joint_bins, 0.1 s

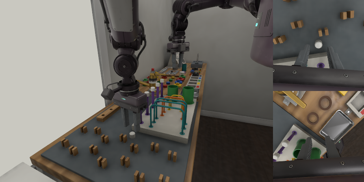R joints 132 65 -132 120 -79 12 5, 406 -306 190, 1 0 -100, -70 -71 0, 30. L joints 102 30 -124 101 -60 5 54, 464 139 57, 0 -1 -100, 97 -26 0, 40. Torso joints 735. Base. Camera 249 496 327, 44 -83 -33, -89 -45 -5

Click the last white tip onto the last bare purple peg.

128 128 128 128 128 128 128 70 125 127 127 126 130 126 127 92 128 128 128 128
